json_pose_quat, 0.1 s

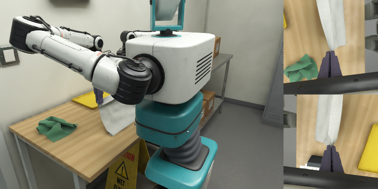R 373 -205 156, 0 0 -100, 100 -5 0, 2. L 384 20 157, -1 0 -100, -100 5 1, 3. Base. Camera -230 632 536, 49 -78 -38, -85 -53 -1
{"right": {"position": [0.373, -0.205, 0.156], "rotation": [0.001, -0.725, -0.689, 0.001], "gripper": 0.002}, "left": {"position": [0.384, 0.020, 0.157], "rotation": [0.001, 0.689, -0.724, -0.002], "gripper": 0.003}, "base": [0.000, 0.000, 0.000]}

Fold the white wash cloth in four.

{"right": {"position": [0.394, -0.206, 0.140], "rotation": [-0.001, -0.725, -0.689, -0.001], "gripper": 0.001}, "left": {"position": [0.405, 0.019, 0.140], "rotation": [0.000, 0.689, -0.725, -0.001], "gripper": 0.004}}
